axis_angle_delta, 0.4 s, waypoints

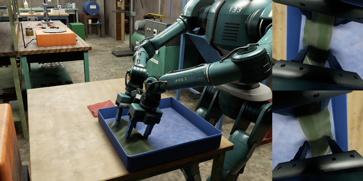R 533 -24 30, 28 6 -96, 96 -5 28, 63. L 534 73 30, 28 -10 -95, -95 8 -29, 63. Base. Camera 891 757 518, -43 -83 -37, -89 45 2

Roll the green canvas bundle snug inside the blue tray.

right position: 0.2 0.0 -0.3; rotation: 0.07 1.00 0.01 5.7
left position: 0.1 -0.1 -0.4; rotation: 0.15 0.99 0.00 5.9
base: 0.0 0.0 0.0
